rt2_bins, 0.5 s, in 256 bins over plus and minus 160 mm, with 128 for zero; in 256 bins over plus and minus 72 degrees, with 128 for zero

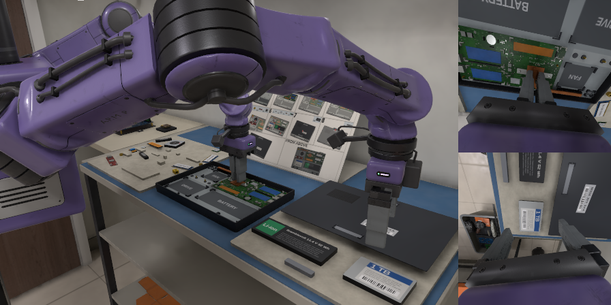R 556 -406 117, 0 0 -100, 87 50 0, 94. L 545 55 33, 0 0 -100, -26 96 0, 11. Base. Camera 94 -742 445, 44 83 -35, 87 -48 -4

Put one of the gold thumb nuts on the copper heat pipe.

0 128 127 128 128 128 128 0 124 156 153 128 128 143 226 128 128 128
